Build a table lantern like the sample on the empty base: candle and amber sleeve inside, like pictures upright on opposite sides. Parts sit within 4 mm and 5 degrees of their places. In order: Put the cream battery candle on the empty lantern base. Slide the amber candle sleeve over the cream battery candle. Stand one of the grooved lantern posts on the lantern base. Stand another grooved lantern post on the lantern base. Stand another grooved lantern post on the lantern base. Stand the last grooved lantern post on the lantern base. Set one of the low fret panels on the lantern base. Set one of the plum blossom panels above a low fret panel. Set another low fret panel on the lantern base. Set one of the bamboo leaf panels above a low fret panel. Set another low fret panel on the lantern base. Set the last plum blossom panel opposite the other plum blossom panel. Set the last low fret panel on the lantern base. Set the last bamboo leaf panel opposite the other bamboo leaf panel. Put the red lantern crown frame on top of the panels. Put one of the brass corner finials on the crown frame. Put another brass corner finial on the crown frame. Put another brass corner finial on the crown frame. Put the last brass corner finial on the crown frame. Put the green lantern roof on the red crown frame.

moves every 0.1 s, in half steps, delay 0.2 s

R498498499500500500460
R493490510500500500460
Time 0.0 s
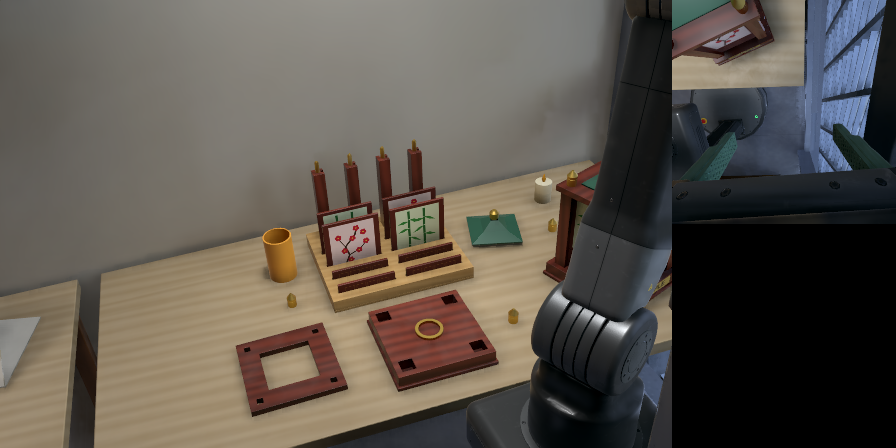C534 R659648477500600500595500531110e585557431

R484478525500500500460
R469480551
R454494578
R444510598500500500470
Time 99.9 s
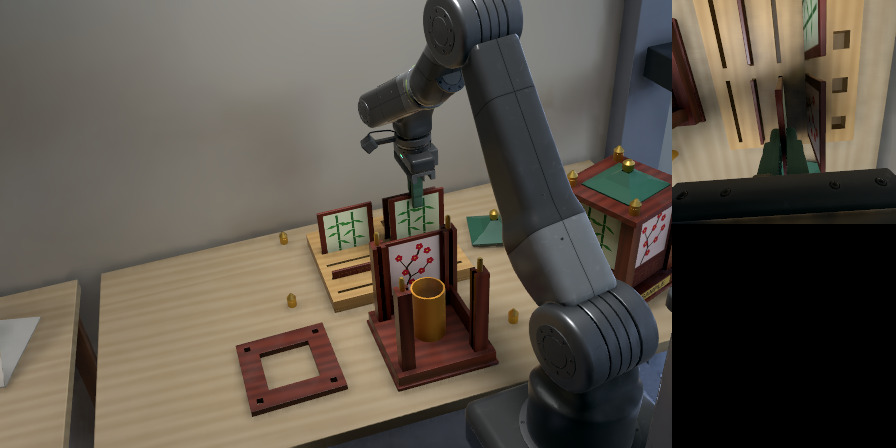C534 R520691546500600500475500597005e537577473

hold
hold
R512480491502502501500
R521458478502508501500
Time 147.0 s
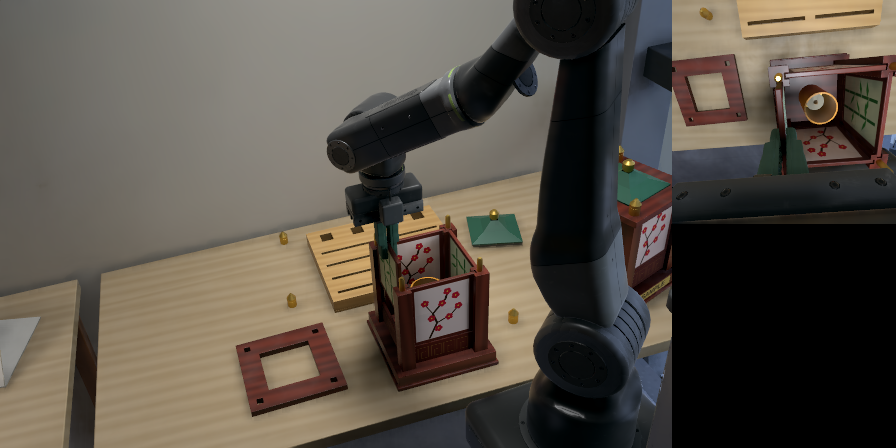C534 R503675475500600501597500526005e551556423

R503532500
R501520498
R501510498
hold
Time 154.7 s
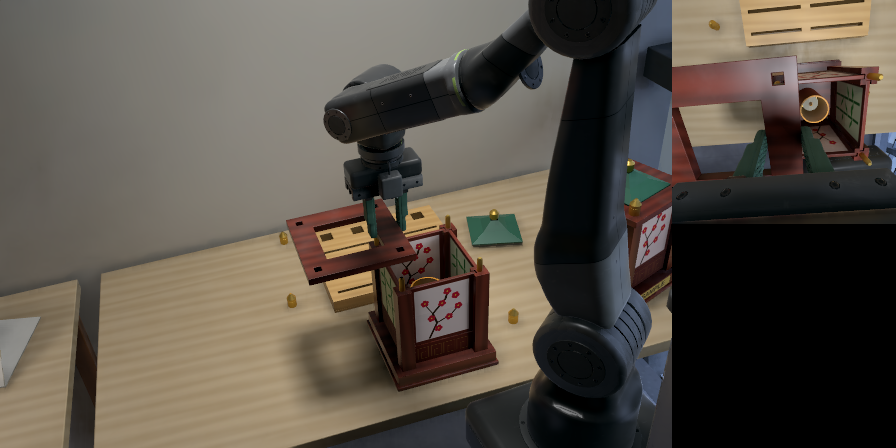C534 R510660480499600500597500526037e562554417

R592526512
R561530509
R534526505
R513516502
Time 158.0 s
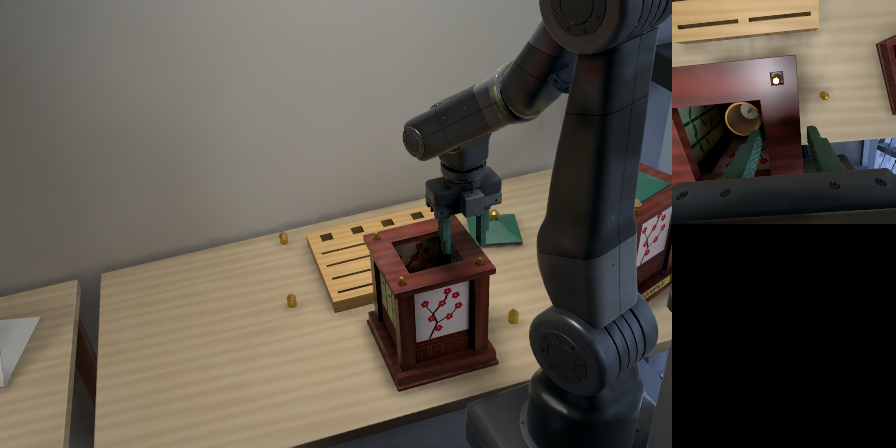C534 R535676484500600500597500526051e561555420

R501492498
R501476498
R492456507
R482440521
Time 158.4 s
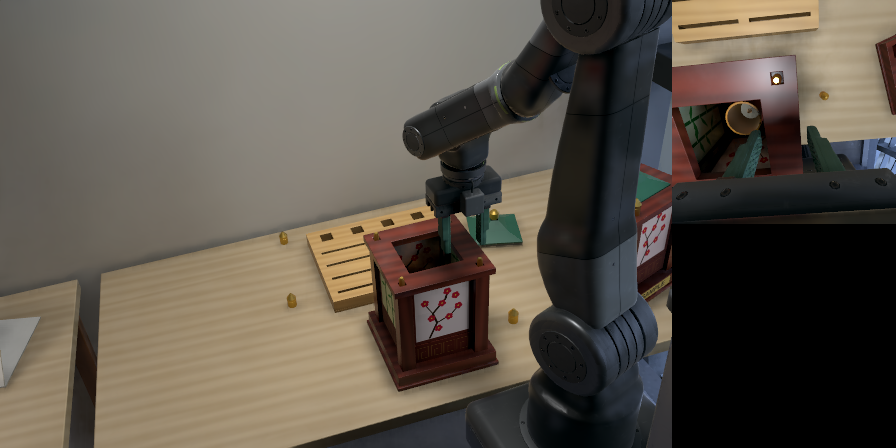C534 R535674484500600500597500526051e562555419

R458446539500500500489
R428470556500498500500
R406498564
R396516564500498500500
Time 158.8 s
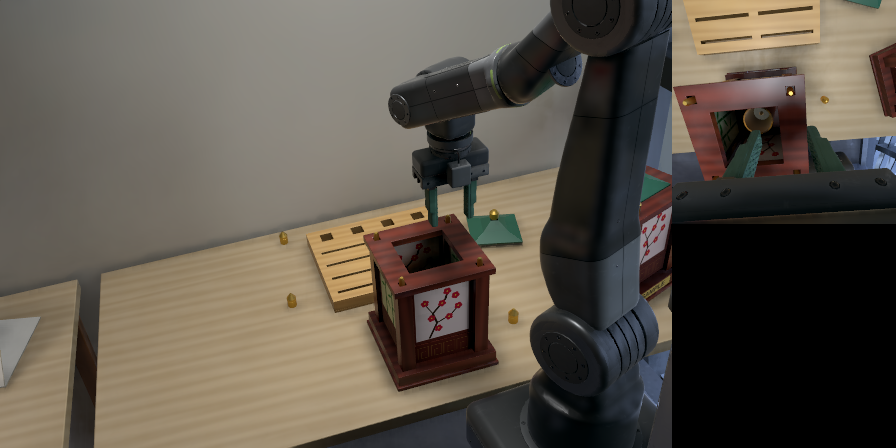C534 R526663491500600501597500526051e560555421

R392528556
R393536549500498503500
R395544543
R394548538502498501500
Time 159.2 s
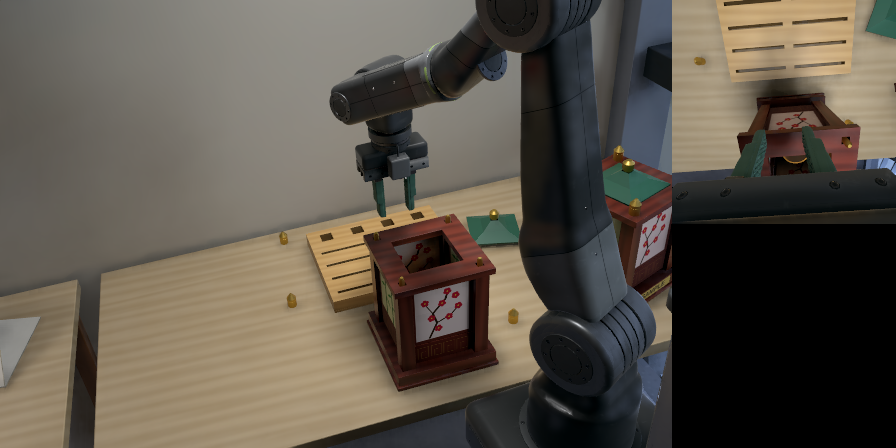C534 R503669503501600500596499527040e543559437

R395554533502496501500
R395560529
R399566524
R404572518500498503500
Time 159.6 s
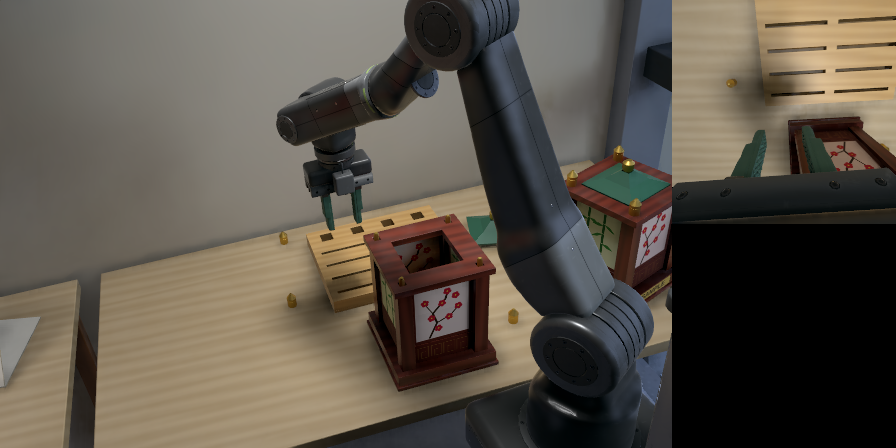C534 R479680511501600500596499529040e525569449

R414582510
R425592503
R441594498502498501500
R464588495
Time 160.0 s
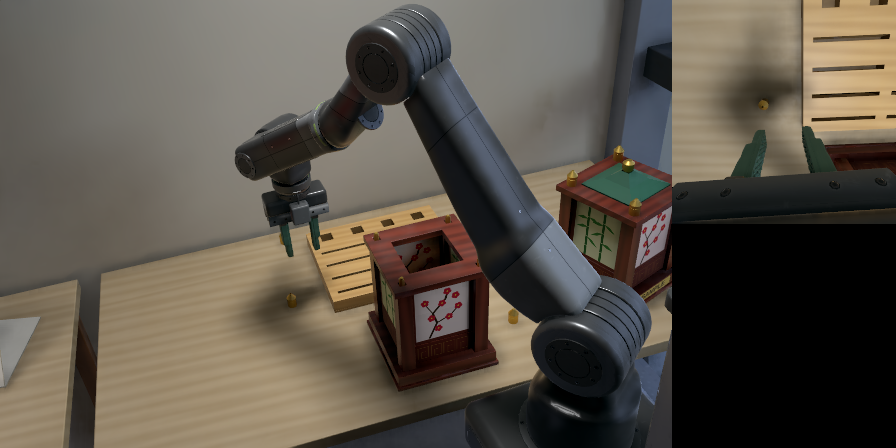C534 R460698513500600500595500530040e507583457

R484570495
R494548498
R500528500
hold
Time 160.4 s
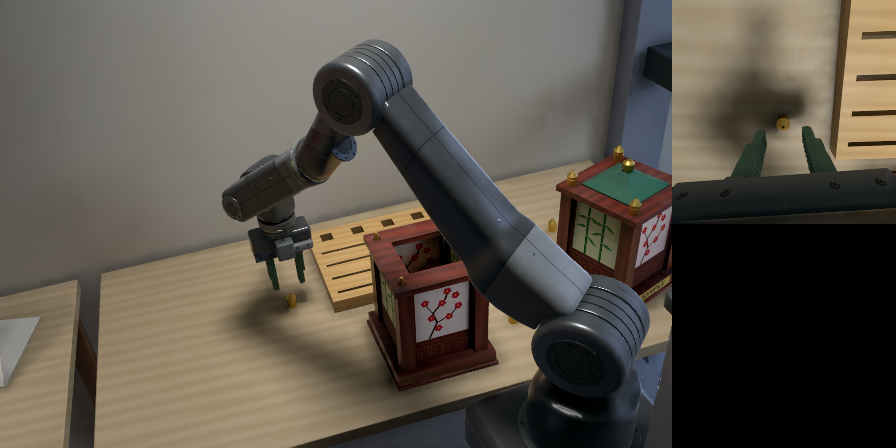C534 R454714513500600500595499531040e499592461

R504500498
hold
hold
hold
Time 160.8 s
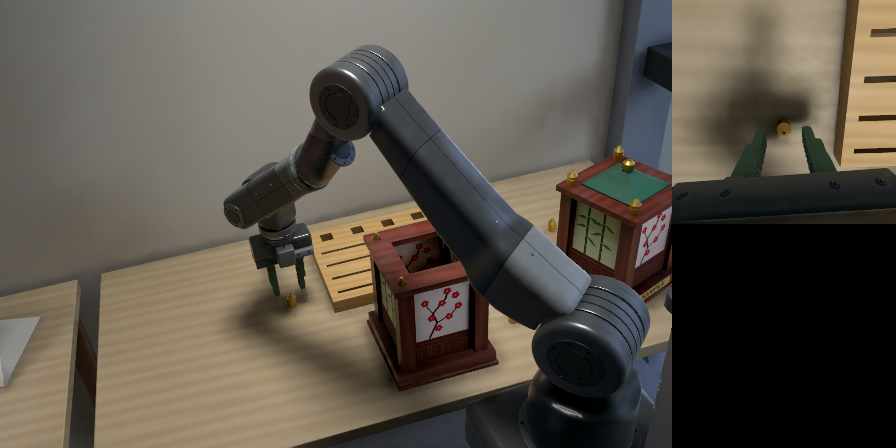C534 R454715513500600500595500531040e498593461

hold
R504496498
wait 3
R501518498
R501538498
R501540498
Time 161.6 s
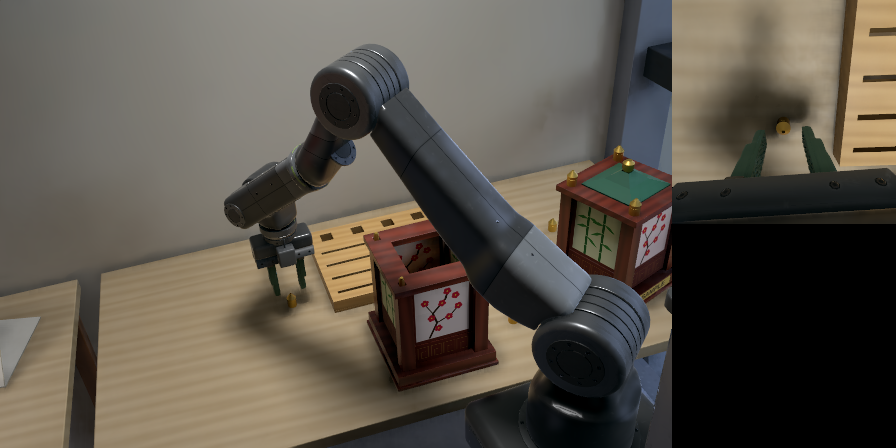C534 R455715513500600501595500531040e498593462

R503528500
R503514500
R503504500
R501498498
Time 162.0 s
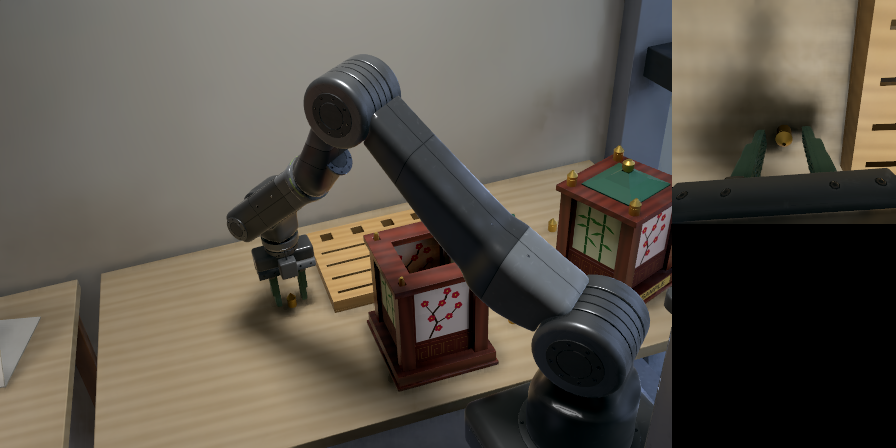C534 R455723513500600500595500531040e495597463

R501498498500500500460
hold
hold
hold
hold
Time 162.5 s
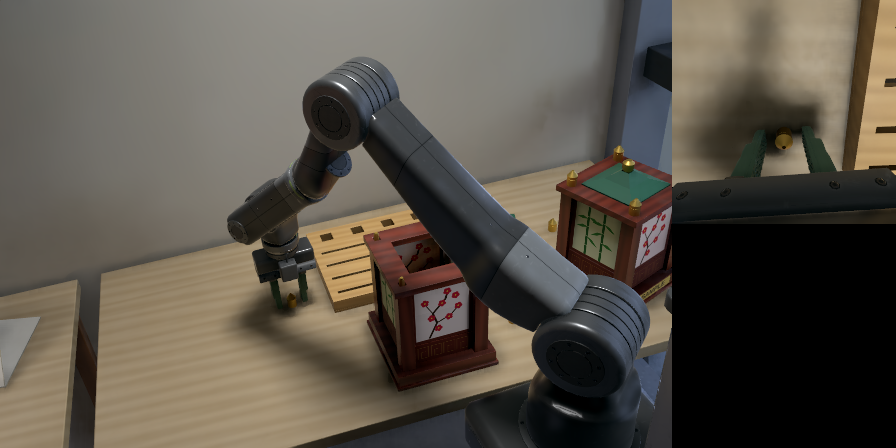C534 R454723513500600500595500531032e495597463

hold
R503496500
R503482500
R501466498
R502452497
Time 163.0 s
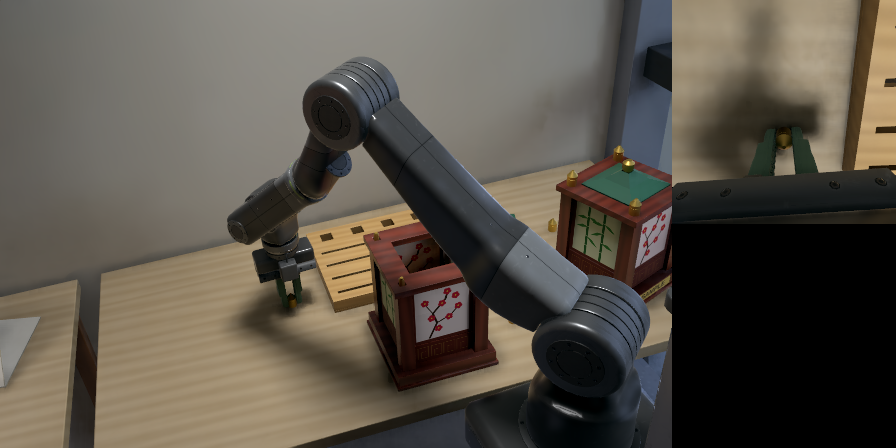C534 R455723513500600500595500531017e496596463

R502450497
R503466500
hold
hold
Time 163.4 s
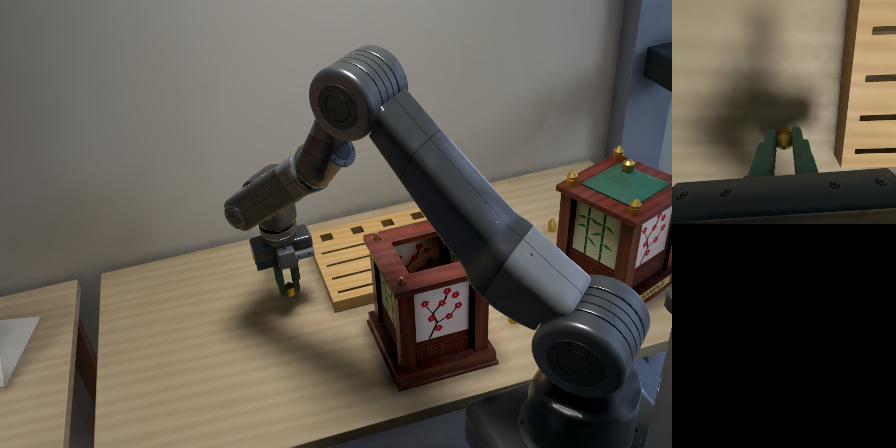C534 R455714512500600501595500531017e499592461

hold
R508472496
R517442490
R537414481
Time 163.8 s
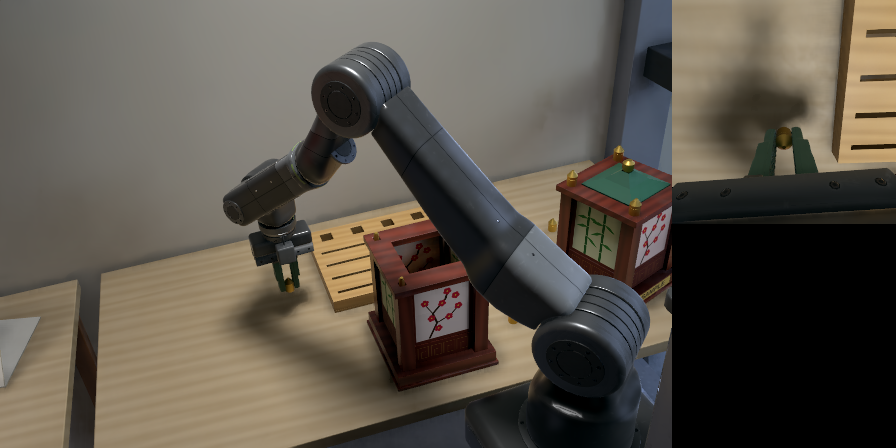C534 R455713513500600500595500531017e500590460

R556402472500502500500
R572398464500504500500
R579402459498504499500
R584406456498504499500
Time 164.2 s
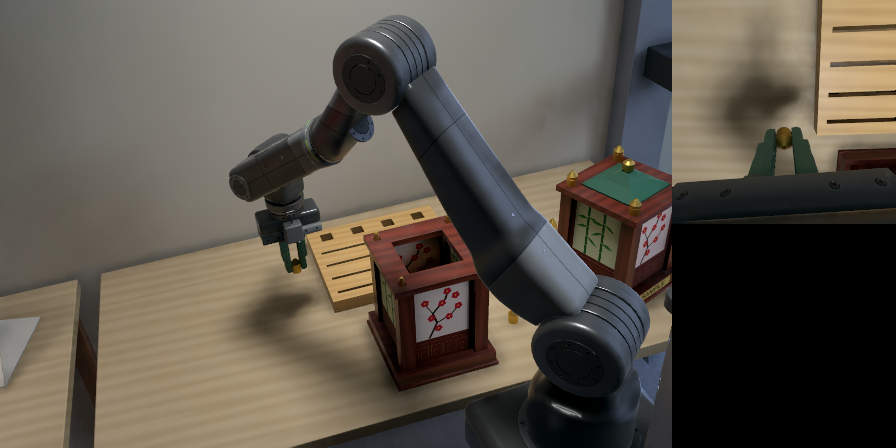C534 R464695508500600501595500530017e514576452

R588410456498504499500
R591414456
R589422455498502499500
R580440457
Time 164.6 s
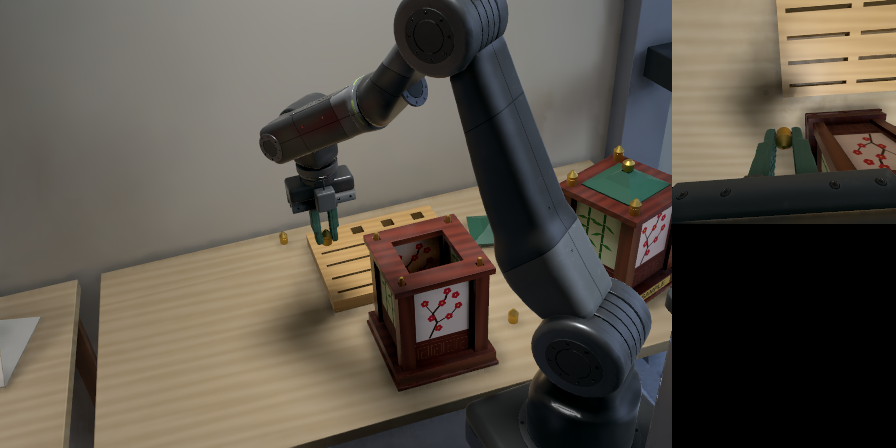C534 R482675499499600500596500527017e534562439

R567464465498502499500
R544494478
R523514490
R508514496501500498500
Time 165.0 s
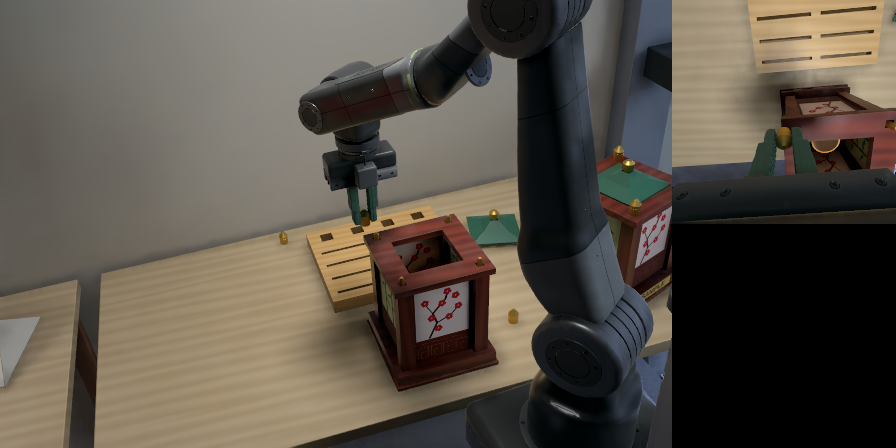C534 R498664492499600500597501526017e547557429

hold
R501500498
hold
hold
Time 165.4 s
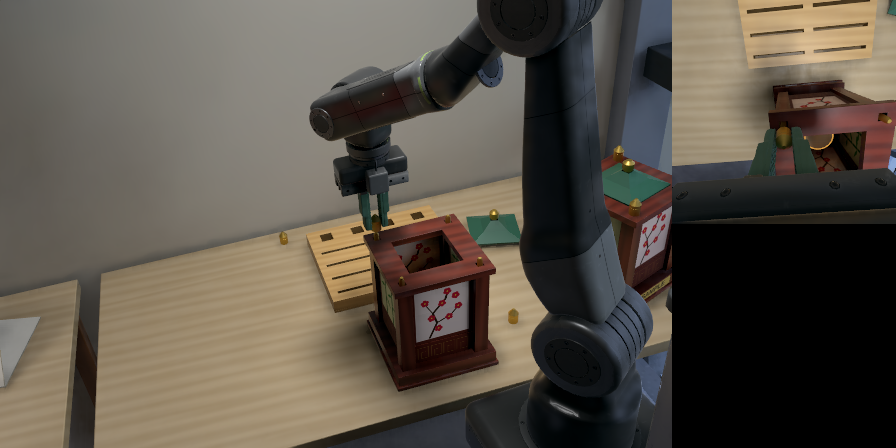C534 R499666491500600500597500526017e547557429

hold
R501504498
R500510500
R500512500
R500514500
R501516498
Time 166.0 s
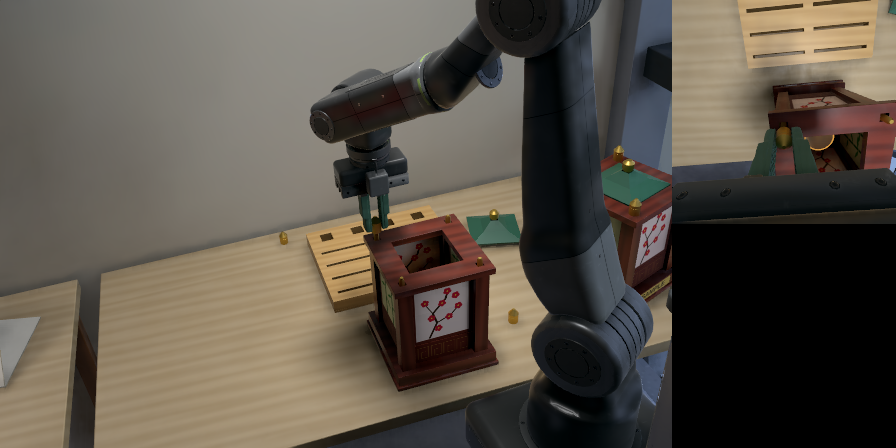C534 R499668491500600500597500526017e546557430

R503518500
R503512500
hold
hold
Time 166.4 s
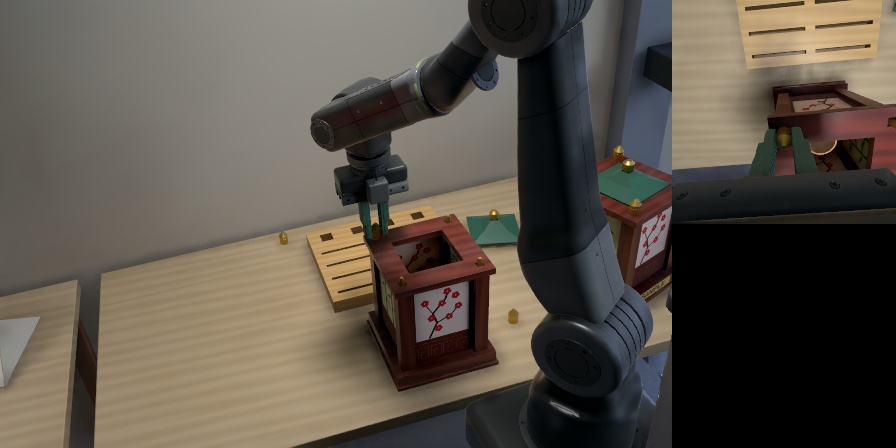C534 R499671491500600500597500526017e544558431

hold
R501502498500500500516
hold
hold
hold
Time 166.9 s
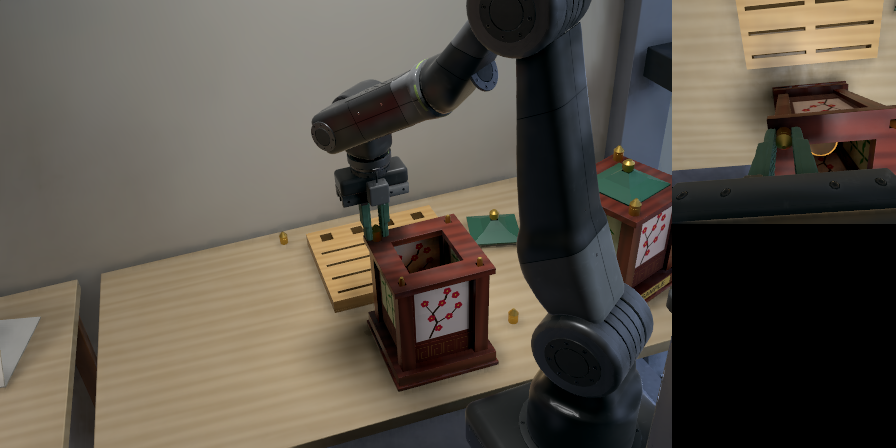C534 R499672491500600500597500526025e544558431

R501496498
R501488498
R502476501
R502464501
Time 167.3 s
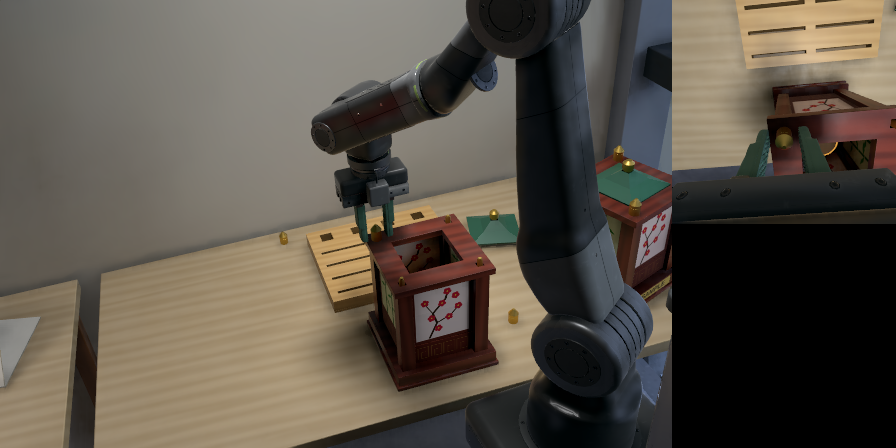C534 R499671491500600500597500526033e545558431

R506454499
R527442498500496500500
R555438497502490501508
R588454496503480502500
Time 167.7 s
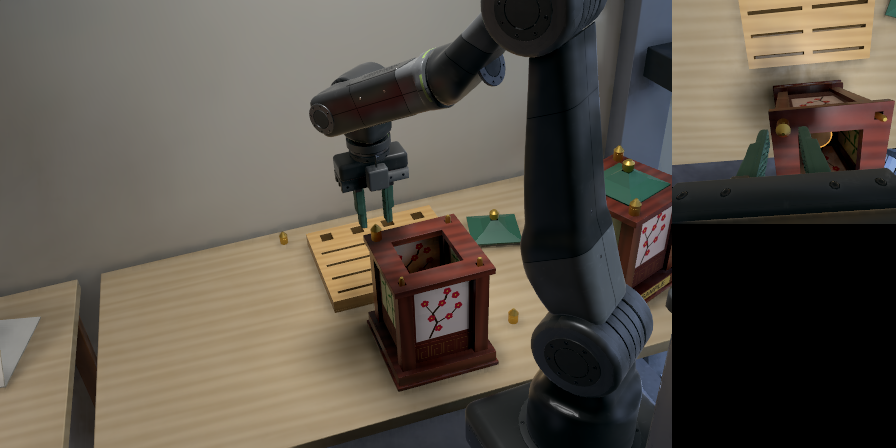C534 R501661491500600500596500527033e550556427

R614478496504468501500
R622502497506458502500
R622522497506454502500
R616542495506452502500
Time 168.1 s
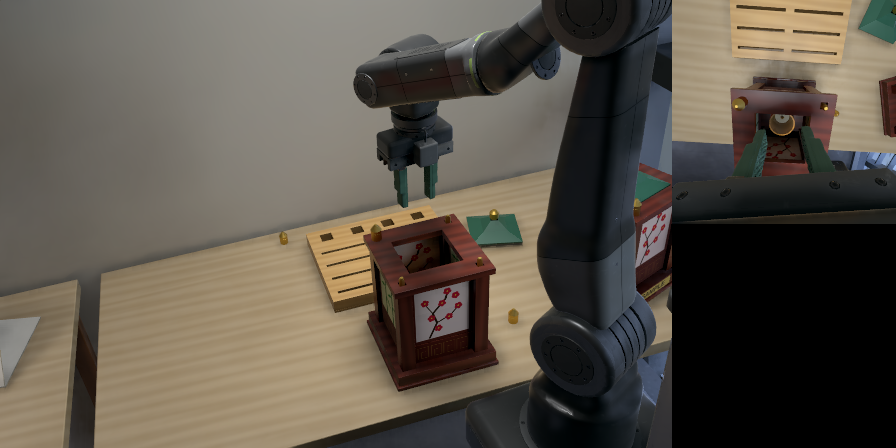C534 R523656490498600504588501548041e564554416

R608560496506452505500
R594580498506452505500
R580594497505454504500
R560608497505454504500
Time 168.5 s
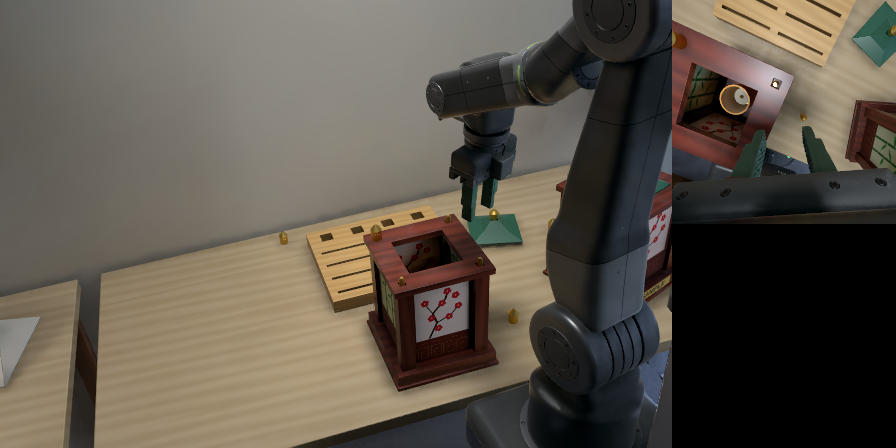C534 R547668490492599506566501575041e566554414

R544616498505452504500
R530622497504454505500
R520622497504460505500
R511608498502472504500
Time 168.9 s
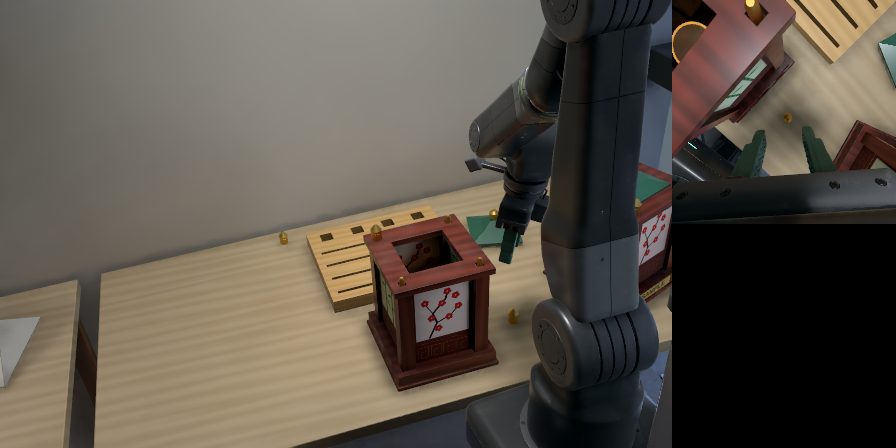C534 R557692490485599505536501593041e561557436

R506590499502482501500
R501564498
R501540498500496500500
R501518498
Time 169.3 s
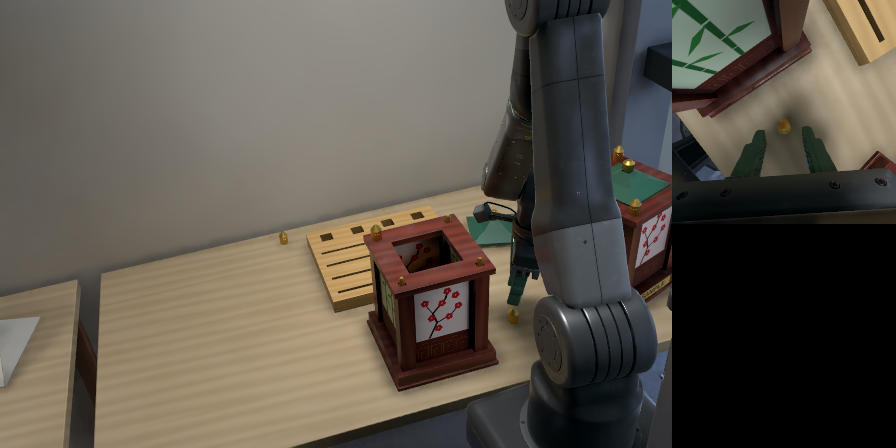C534 R558712490483598503521501598041e557566461

hold
hold
hold
hold
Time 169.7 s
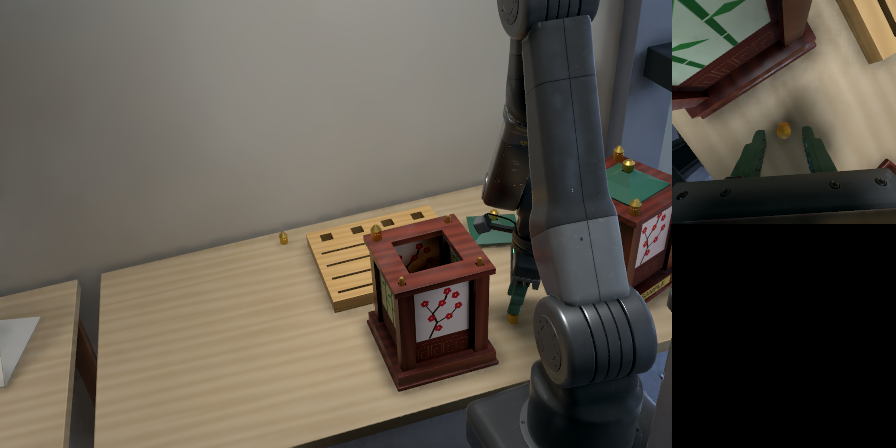C534 R558715490483598503521501598041e557567464

hold
R498500499
R497500498
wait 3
R501520498
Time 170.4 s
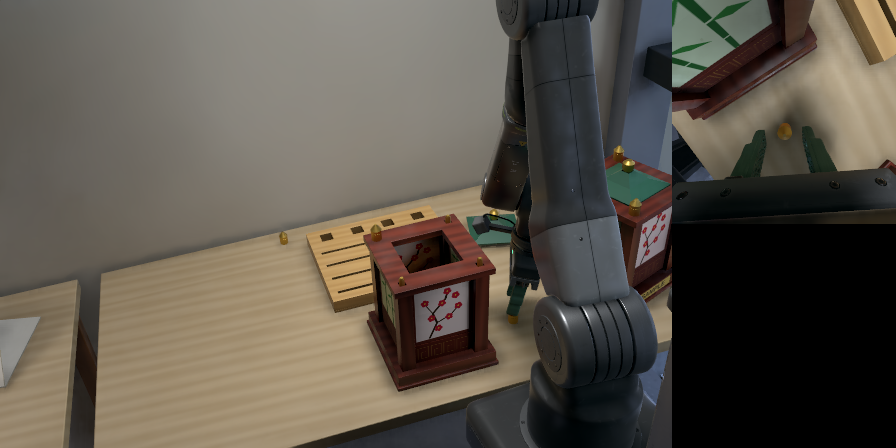C534 R558715489483598503521501598041e557567464

R501538498
R501540498
R501530498503500500500
R501516498
R500504497500500500500
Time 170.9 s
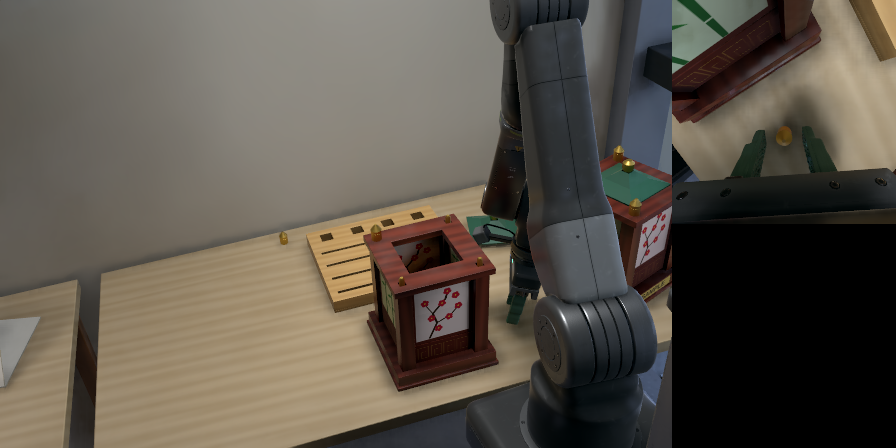C534 R558722489483598503521501598041e556573473

hold
R500500500500500500460
R500500500
hold
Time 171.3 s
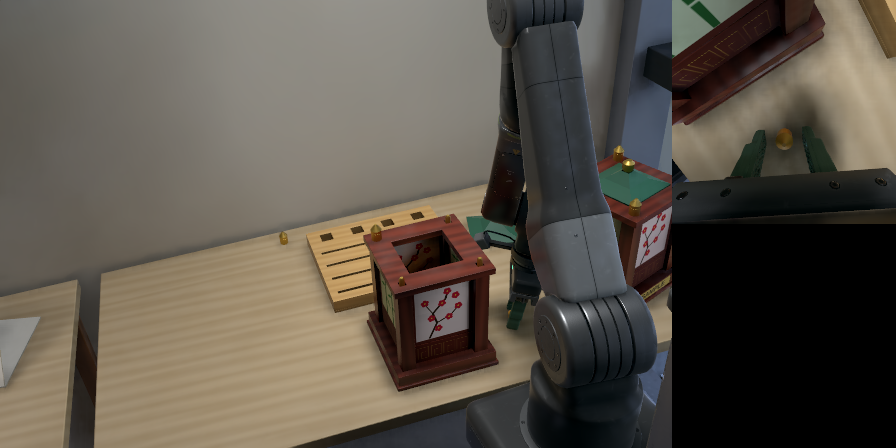C534 R558723489483598503521500598041e556574474

hold
hold
hold
R500496497
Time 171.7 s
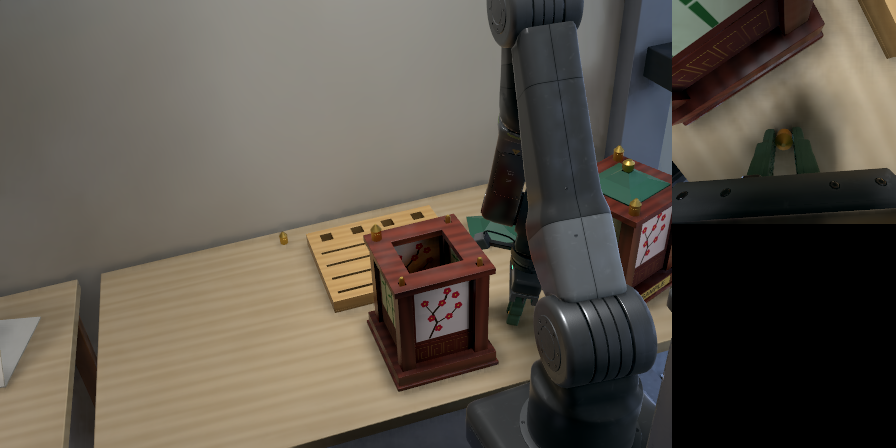C534 R558723490483598504521500598017e556574474

R500484497
R501468498
R501454498
R501450498
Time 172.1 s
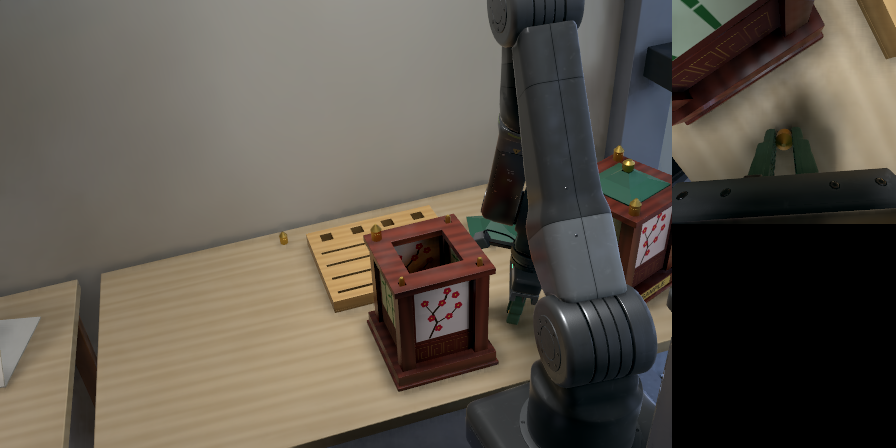C534 R558721489483598504521500598017e556571470

R500468497
hold
hold
hold
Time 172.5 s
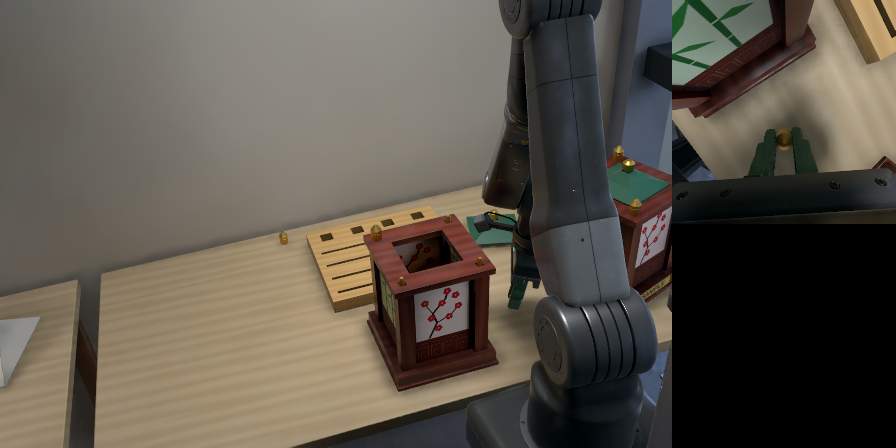C534 R558713489483598504521500598017e557566462

R500472500
R498442499
R494414491500502500500
R490398487
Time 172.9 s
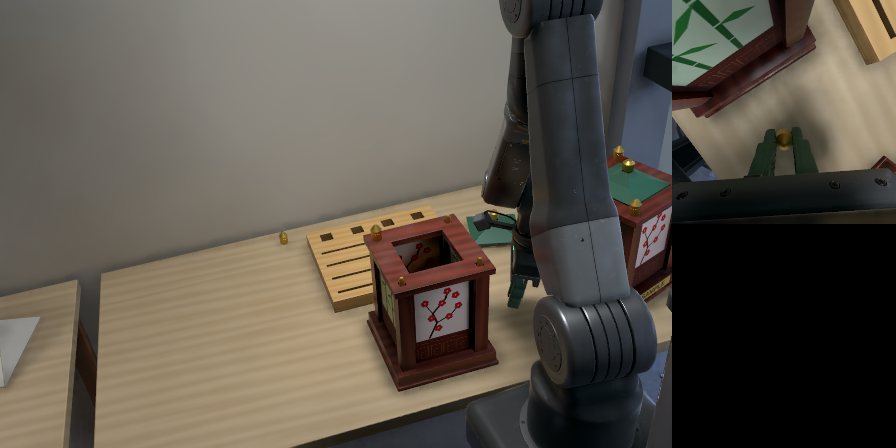C534 R558709490483598504521500598017e558563455

R483392480500504500500
R475396474
R465400463500502500500
R460406457499504502500
